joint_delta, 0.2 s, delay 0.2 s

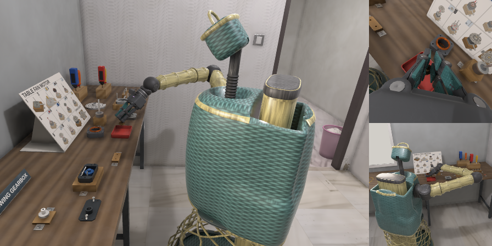R joints 110 62 78 133 90 38 13, 614 -68 896, 36 68 -64, 88 -47 1, 11. Torso joints 422. Base. Camera -164 948 1397, 36 -85 -38, -91 -41 6

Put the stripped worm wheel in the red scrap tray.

R492499491505478491510489 B500500500
